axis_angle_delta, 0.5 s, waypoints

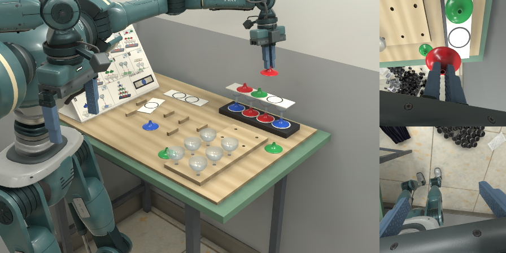R 322 -269 414, 0 0 -100, 0 -100 0, 110. L 505 547 257, 16 -13 -98, 65 76 0, 9. Base. Camera 804 -887 807, -33 81 -48, 93 37 -1

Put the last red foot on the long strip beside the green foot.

right position: -0.3 0.1 0.1; rotation: -0.55 -0.83 0.01 0.3
left position: -0.3 0.2 0.1; rotation: -0.33 -0.92 0.19 0.3; gripper: 0.6
base: -0.1 0.0 0.0
